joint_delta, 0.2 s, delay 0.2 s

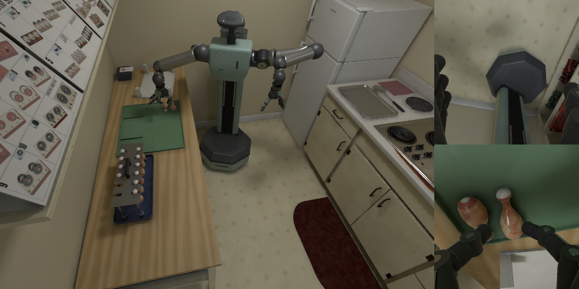R joints 119 -21 113 116 62 33 -108, 388 -429 90, -24 -7 -97, 20 -98 3, 33, tips 0 -26 145, 23 103 129, 0 25 146, -23 103 129. L joints 155 67 -140 138 -83 23 -90, 355 342 130, 0 0 -100, 48 -88 0, 126, tips 0 76 145, 23 -74 147, 0 -74 147, -23 -74 147. Torso joints 673. Base. Camera 1653 160 1106, -67 -10 -74, -16 99 1

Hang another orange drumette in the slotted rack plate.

R587533611515364529452501t500500500i500500500m500499500r500500500 L498501499500501498500500 T501 B500500500
